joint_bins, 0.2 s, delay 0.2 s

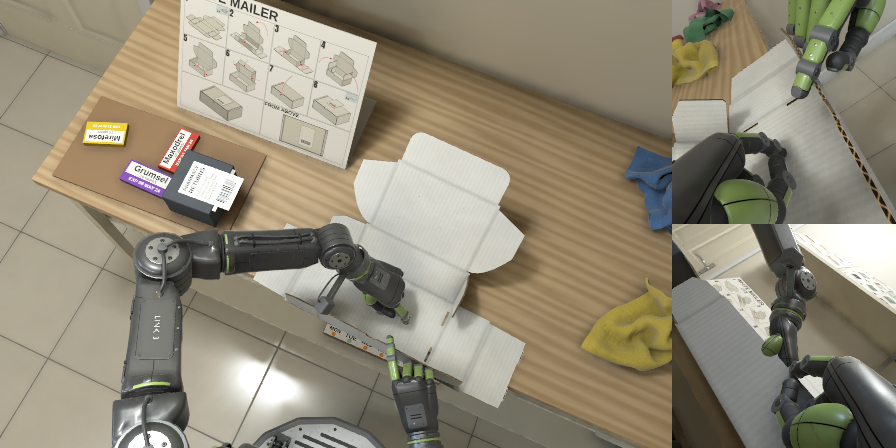R joints -27 22 -27 124 113 5 -125, 352 -58 831, 77 23 -60, 43 51 75, 0, tips 33 78 95, 27 113 120, 5 40 64, -10 37 58, -22 38 54. L joints 72 32 -94 89 98 -48 -40, 447 32 812, -2 2 -100, -2 100 2, 0, tips 32 -78 95, 28 -109 122, 5 -40 64, -10 -37 59, -22 -37 55. Torso joints 409. Base. Camera 117 -9 2058, 34 14 -93, 37 -93 0

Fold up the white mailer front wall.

140 134 119 126 144 139 120 0 128 128 128 128 128 128 128 128 128 128 129 128 128 128 128 128 128 128 128 128 128 128 0 128 128 128 128 127 128 128 128 128 128 128 128 128 128 128 128 128 128 128
